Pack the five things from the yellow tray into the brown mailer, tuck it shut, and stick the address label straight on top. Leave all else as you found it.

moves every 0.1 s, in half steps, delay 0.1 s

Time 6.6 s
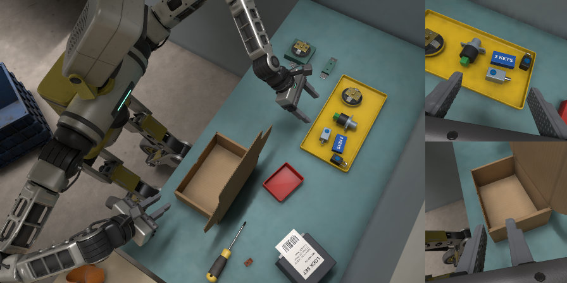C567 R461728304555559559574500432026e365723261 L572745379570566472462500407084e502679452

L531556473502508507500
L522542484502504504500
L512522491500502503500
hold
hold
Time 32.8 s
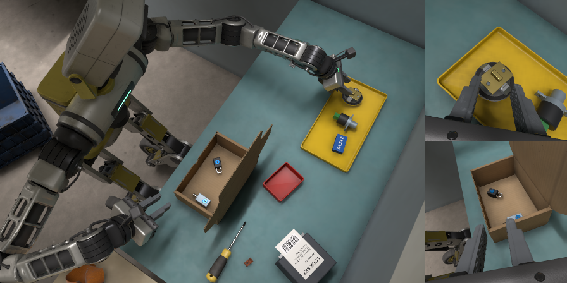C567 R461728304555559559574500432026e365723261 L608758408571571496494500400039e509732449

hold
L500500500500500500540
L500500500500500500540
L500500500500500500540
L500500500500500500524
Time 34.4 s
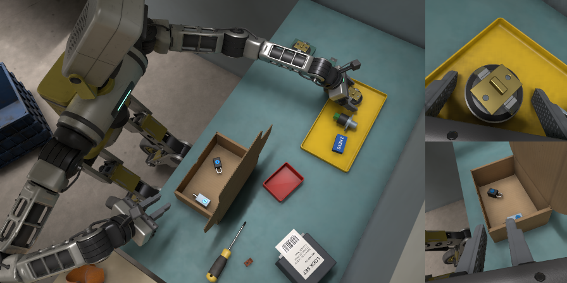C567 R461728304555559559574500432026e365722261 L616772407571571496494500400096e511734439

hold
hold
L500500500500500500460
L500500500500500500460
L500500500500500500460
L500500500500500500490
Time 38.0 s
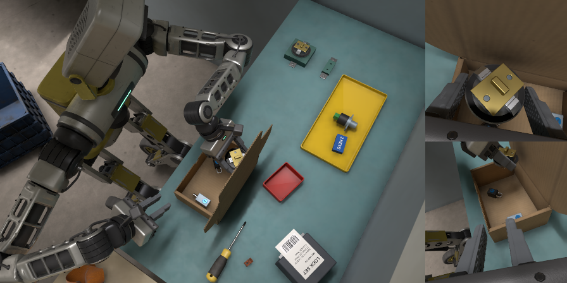C567 R461728304555559559574500432026e365723261 L511749338548582469446500416070e513721420

L501504496
hold
hold
L500518500
L500542500
L499562502
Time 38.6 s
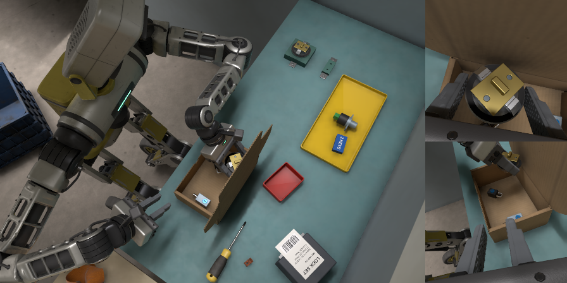C567 R461728304555559559574500432026e365723261 L511751337548582468445500417070e512723419

L499570502
L499564502
L500550500
L500536500
L500526500
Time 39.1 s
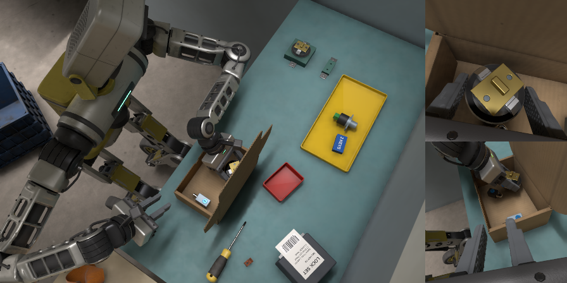C567 R461728304555559559574500432026e365723261 L511768337548582468445500417070e511732421

L499512502
hold
hold
L498498499
L498500499500500500511
hold
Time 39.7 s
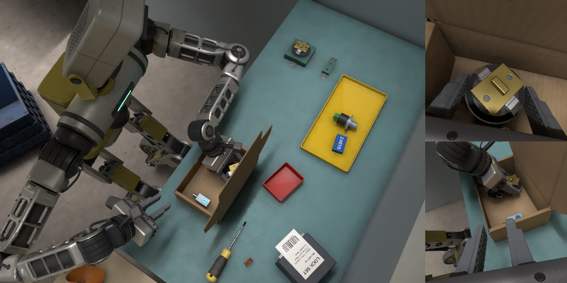C567 R461728304555559559574500432026e365723261 L511772337548582468445500417070e511734421

L500500500
hold
L500496500
L500474500
L500448500
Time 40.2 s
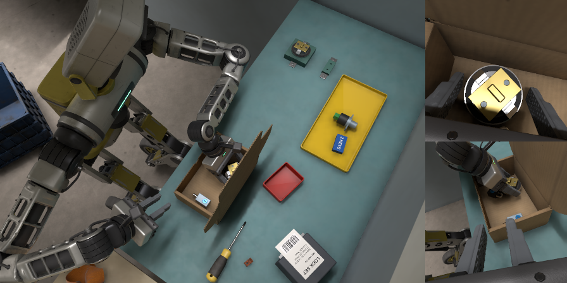C567 R461728304555559559574500432026e365723261 L511771337548582468445500416081e511734421

L500428500
L504416505
L514416528
L525426555
L538454578
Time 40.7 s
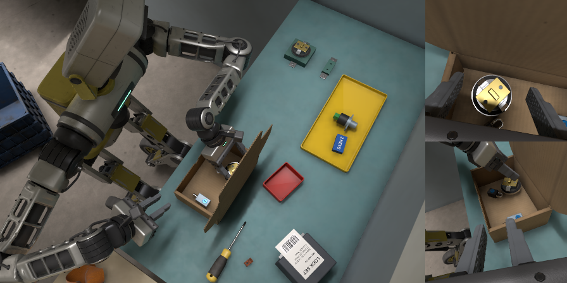C567 R461728304555559560574500432026e365723261 L512753339548582468445500417081e513725422

L548484591
L557506593502498501500e491502609
L563514589e483500606
L569518581
L579518574
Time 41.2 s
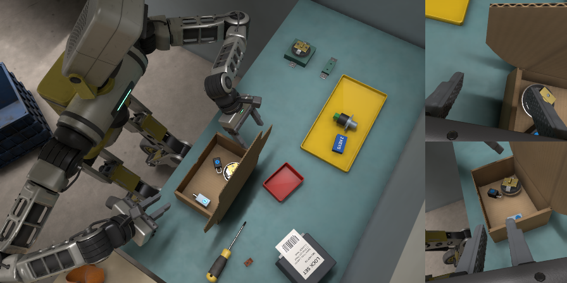C567 R461728304555559560574500432026e365723261 L525748362547582469445500416081e512722448

L590514560502498501500
L597512548
L604506535
L606504529
L608502528
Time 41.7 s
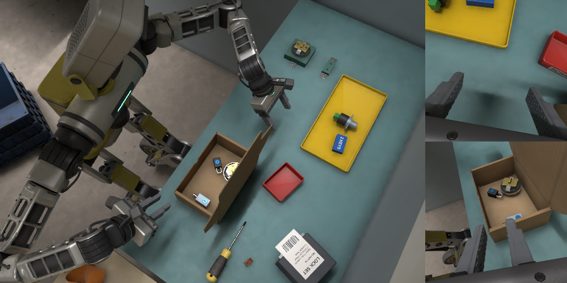C567 R461728304555559559574500432026e365723261 L550752377547583470446500416081e507724462

L606500527502498501500
L606500529
L605502528
L603508527500500500500
L597516522
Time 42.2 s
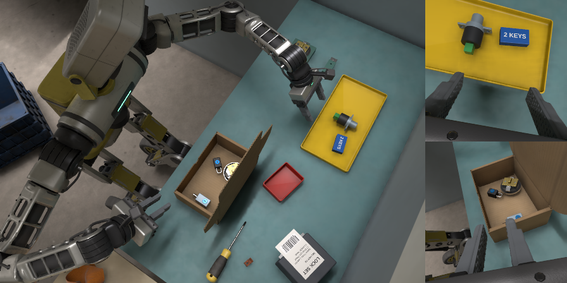C567 R461728304555559559574500432026e365723261 L579752385546584471447500415081e509723456

L574524512
L549528502
L524518496
hold
hold
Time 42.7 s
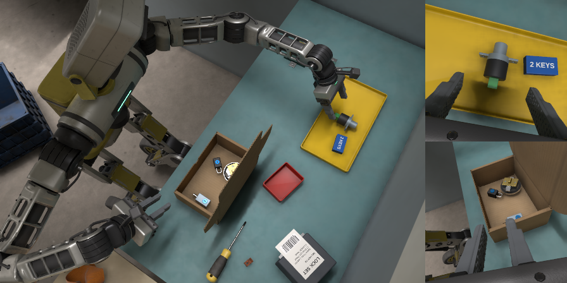C567 R461728304555559559574500432026e365723261 L596758389546584471446500416081e512723445

hold
L513518493500500500481
L524536486
L526550480
L526552482
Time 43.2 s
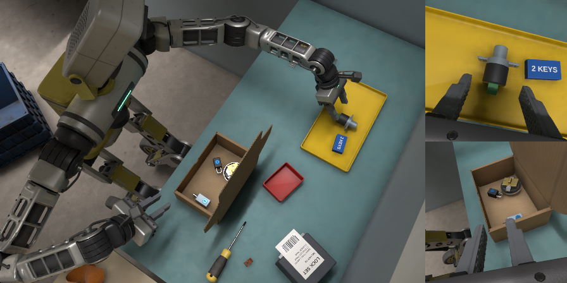C567 R461728304555559559574500432026e365723261 L599762387546584471447500415062e513724441

L521548486
L515536491
L506520495
hold
L500500500
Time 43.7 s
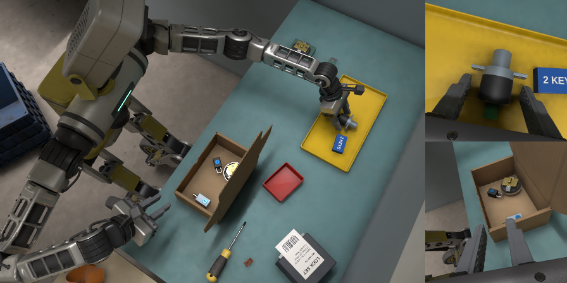C567 R461728304555559559574500432026e365723261 L603772384546584471447500416062e513727431

hold
L500500500500500500460
L500500500500502500460
L500500500500502500460
L500500500500500500490
L500496500500498500490
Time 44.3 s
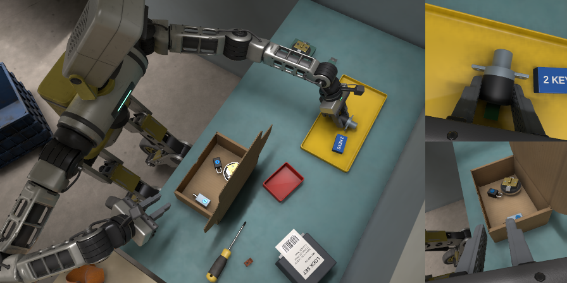C567 R461728304555559559574500432026e365723261 L603772384546584470446500416037e513727431

L496476502500500500490
L486452505
L461442505500502500500
L436448504502504501500
L416460501503508502500
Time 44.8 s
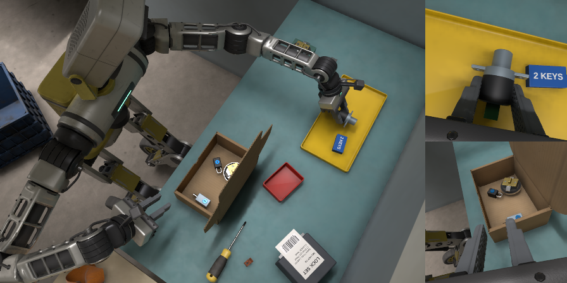C567 R461728304555559560574500432026e365723261 L599764384546584470446500416037e513725438

L401472491505516504500
L390482485506520505500
L388488481506520505500
L388492481505520506500
L388492484505522506500
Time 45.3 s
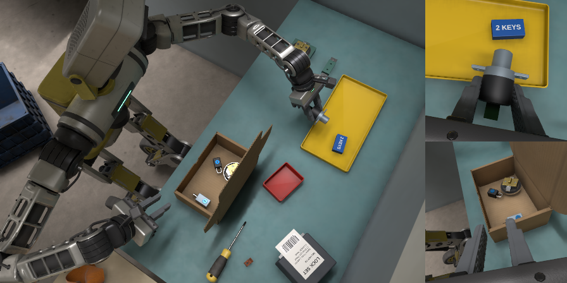C567 R461728304555559560574500432026e365723261 L573757382540586469435502424037e509725456

L387486486506522505500e488486531
L389482487506522505500
L389478483506522505500
L392476477505520506500
L395474469505520506500
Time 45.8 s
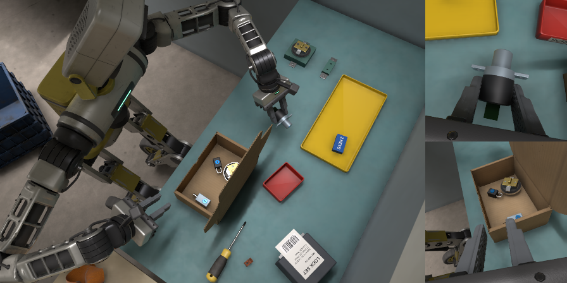C567 R461728304555559559574500432026e365723261 L543753378530589467421503438037e506722463

L398474459506522505500
L403476445506522505500
L410478433506520505500
L416484425506520505500
L422486421506522505500
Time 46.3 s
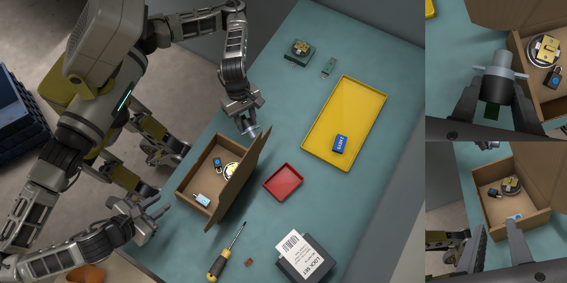C567 R461728304555559559574500432026e365723261 L517747366520592467411503454037e511719452

L427490418506522505500
L431494413505520504500
L435500411505520504500
L438506414504520505500
L450514428502514504500
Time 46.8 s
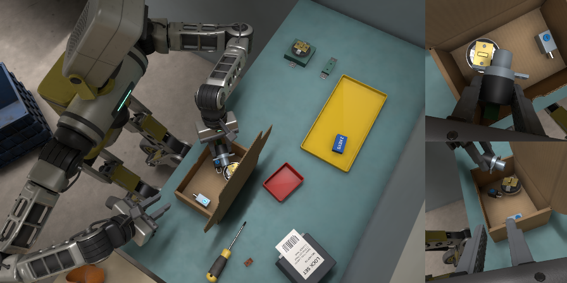C567 R461728304555559559574500432026e365723261 L497745343510595470404502473037e514716425

L466524449502508501500
L484520472
L495510491
hold
hold
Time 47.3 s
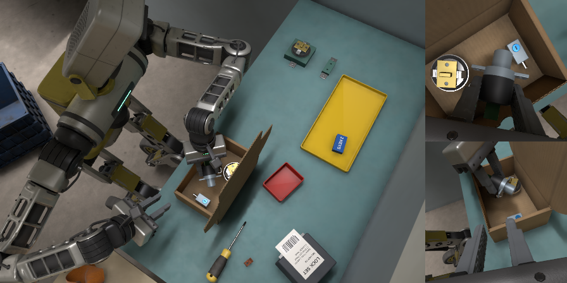C567 R461728304555559559574500432026e365723261 L489750332506596472402500480037e511717412

L500502500
L500518500
L499540502
L500560503
L502570501
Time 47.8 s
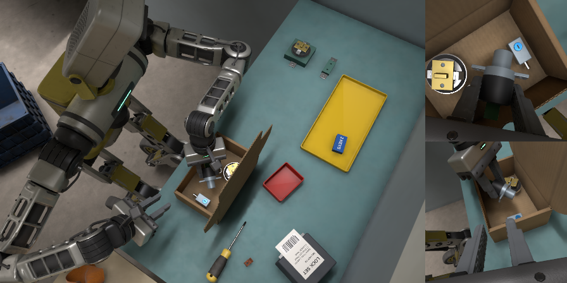C567 R461728304555559559574500432026e365723261 L489756332506596472402500480037e511720412

L500564500
L500550500
L499536502
L499526502
L500512500
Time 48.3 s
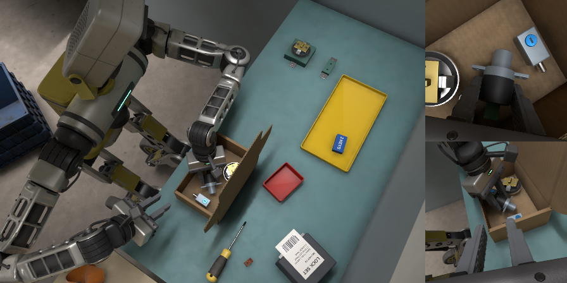C567 R461728304555559559574500432026e365723261 L489770332506596472402500480037e511728414

hold
L500500500
hold
L500500500500500500526
hold
hold
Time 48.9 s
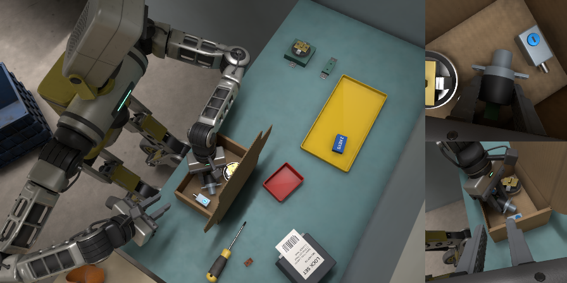C567 R461728304555559559574500432026e365723261 L489771332506596471402500480052e511729415

hold
L500496500
L500476500
L500452500
L500430500
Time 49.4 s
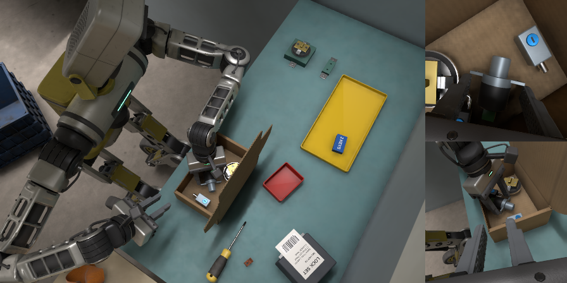C567 R461728304555559559574500432026e365723261 L489769332506596472402500480063e511728414

L504418505
L519418525500498500500
L538428545498494499500
L555452563494486495500
L568476573491478493500
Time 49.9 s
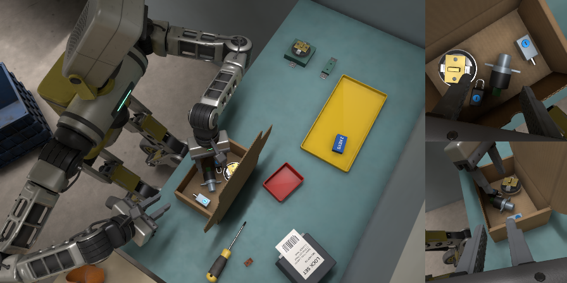C567 R461728304555559560574500432026e365723261 L493749337507595471403500478063e513718418

L575496576489474491500
L579504574489472491500
L580508570487472490500
L584512568489472489500
L589512561490472490500
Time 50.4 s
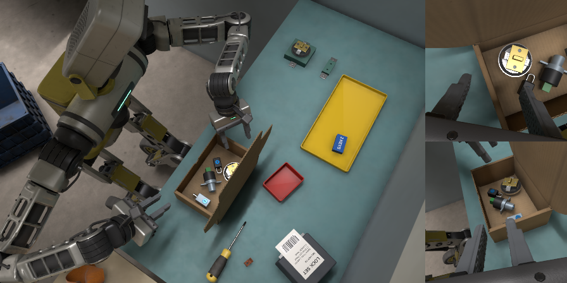C567 R461728304555559560574500432026e365723261 L513747356522591464411504455063e513719444

L594512552489472491500
L601510543489472491500
L604510535490472490500e488502531
L607508522489472489500
L607506512489472489500
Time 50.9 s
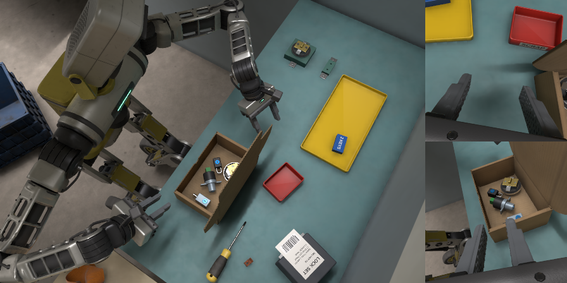C567 R461728304555559559574500432026e365723261 L539750370539585464426506433063e508722459

L609506503489472491500
L609504496487472490500
L608506488489472489500
L606508484489472489500
L602516480489474491500
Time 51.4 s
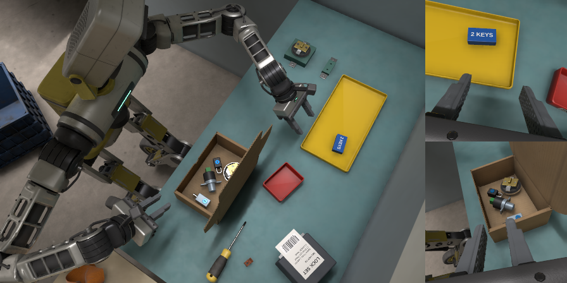C567 R461728304555559559574500432026e365723261 L569752371556576467446503416063e510725453

L594522480489476491500
L570526481
L545526484498494496500
L521516489
L505506494
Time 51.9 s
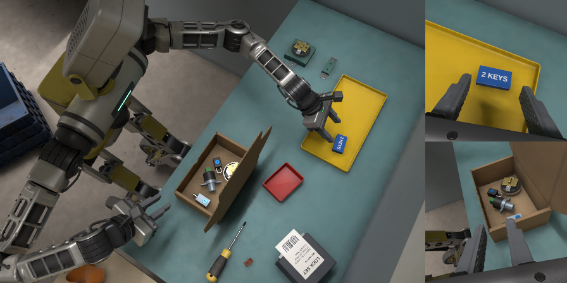C567 R461728304555559559574500432026e365723261 L590757367565571473461500408063e512727439

hold
hold
hold
hold
L512518494500502500523
L525536487
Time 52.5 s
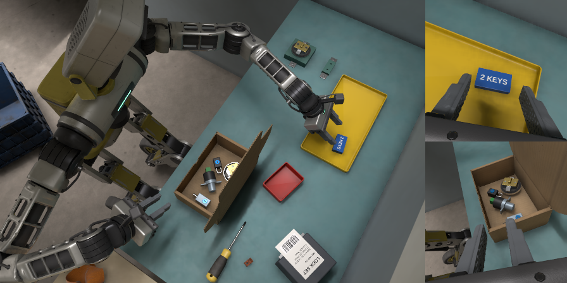C567 R461728304555559559574500432026e365723261 L591758366565570473461500408063e512728438

L531550483
L529552485
L523548490
L515536494
L507520498
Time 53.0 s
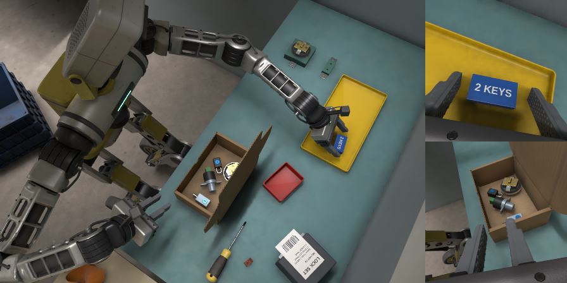C567 R461728304555559559574500432026e365723261 L599771362565571472460500408086e512731429

hold
hold
hold
hold
L502500501500498500497
hold
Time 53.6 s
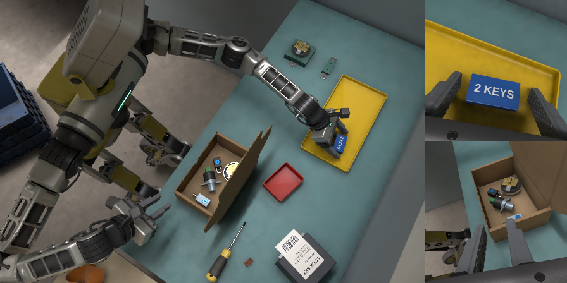C567 R461728304555559559574500432026e365723261 L599773362565571472461500408084e512732428

L500500500500500500497
hold
L500500500500500500497
hold
L500500500500500500497
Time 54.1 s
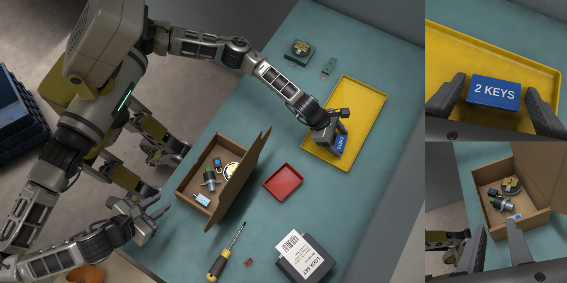C567 R461728304555559559574500432026e365723261 L599773362565571473461500408077e512732428

hold
L500500500500500500497
hold
L500500500500500500497
hold
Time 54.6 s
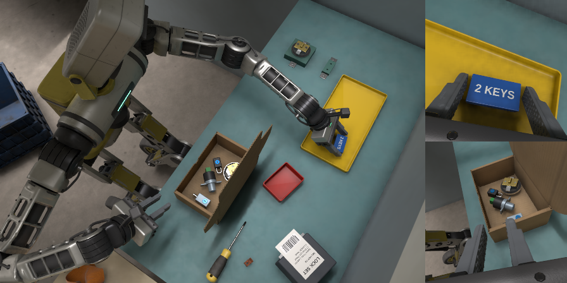C567 R461728304555559559574500432026e365723261 L599773362565571473461500408068e512732428

L500500500500500500497
hold
L500500500500500500497
hold
L500500500500500500497
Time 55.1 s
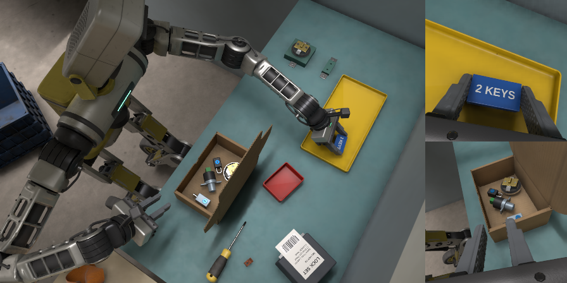C567 R461728304555559559574500432026e365723261 L599773362565571473461500408062e512732428

hold
L497496500
L493476502
L485454506
L458444515499500502500
L429446526500502503500
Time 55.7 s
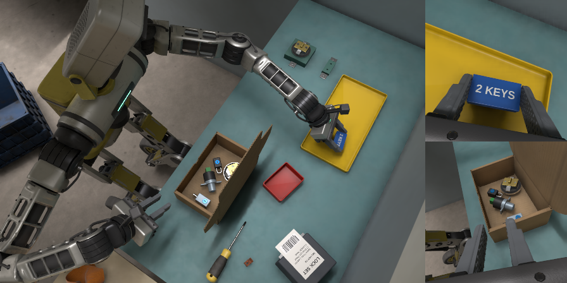C567 R461728304555559559574500432026e365723261 L596766363565571473461500408061e512731430

L407458532500504503500e494486586
L398472530502504504500
L394484526504504505500
L392490525504504505500
L391490519502506504500
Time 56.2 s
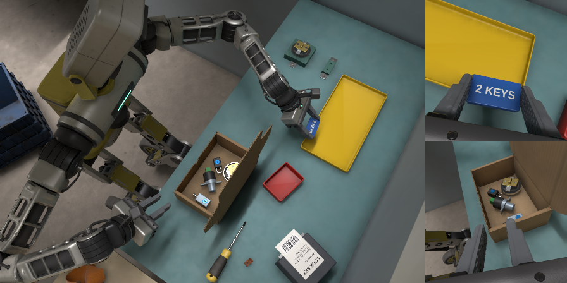C567 R461728304555559560574500432026e365723261 L571757371563573472458501409061e510728451

L389488513501506506500
L389484503502504507500
L391480494504504505500
L395474482504504505500e509486489
L398472469501504506500
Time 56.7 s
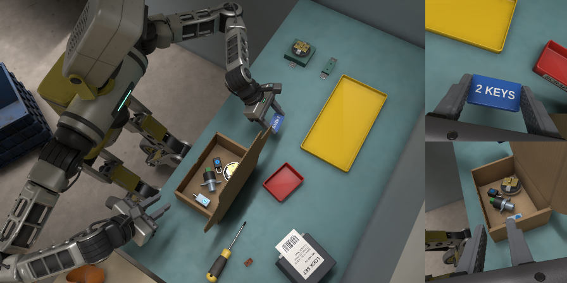C567 R461728304555559560574500432026e365723261 L542753372559575470454501411061e507727459

L404474451502506504500
L412476437504506505500
L422478424504504505500
L431482413502504504500e517480389
L441488406502506504500e507462389
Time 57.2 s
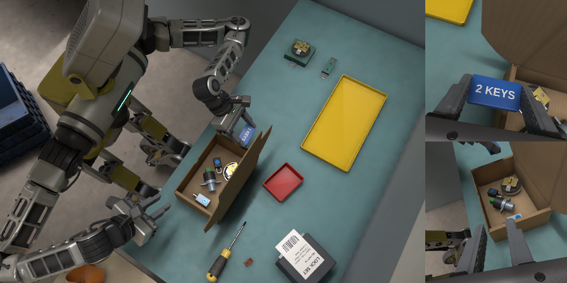C567 R461728304555559559574500432026e365723261 L518746357555578470450501413061e513724441

L449492402502506507500e500464396
L454498399501504506500e490478396
L460506398502504504500
L466510397502506504500
L471518404
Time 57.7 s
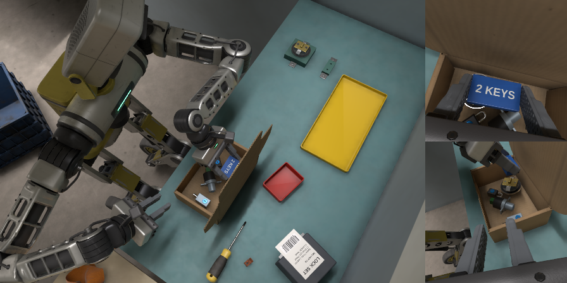C567 R461728304555559559574500432026e365722261 L505745330550581469447501415061e511717412

L478526427499504502500
L487530455
L496520479
L499506494500500500500
hold
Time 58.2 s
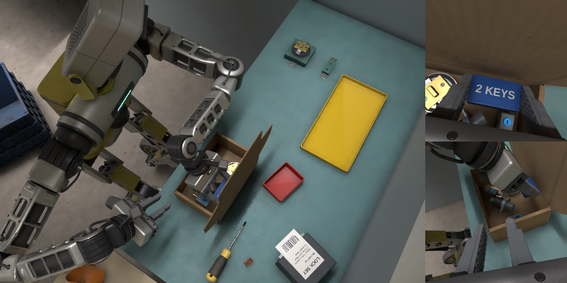C567 R461728304555559559574500432026e365723261 L501751316548582468445500416061e506719397

hold
L502520501
L502542501
L501564498
L500572500
L500566500
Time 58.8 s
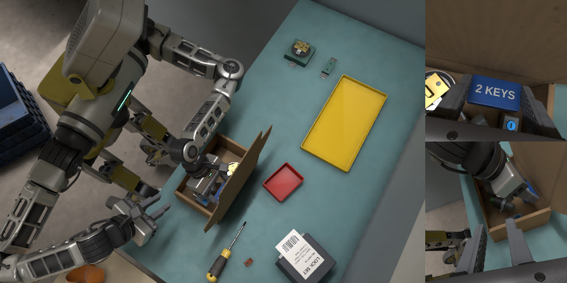C567 R461728304555559559574500432026e365723261 L501759316548582469445500416061e505723398

L500550500
L500536500
L500528500
L500516500
hold
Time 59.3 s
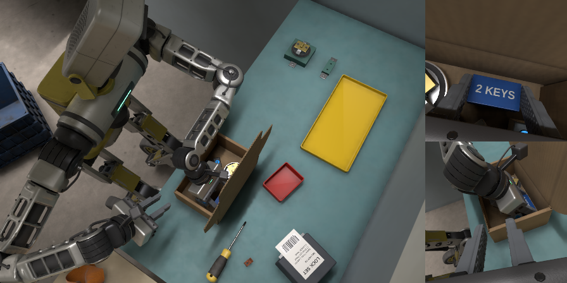C567 R461728304555559559574500432026e365723261 L501772316548582468445500416061e505730399

hold
hold
L500500500500500500510
hold
L500496500
L500474500
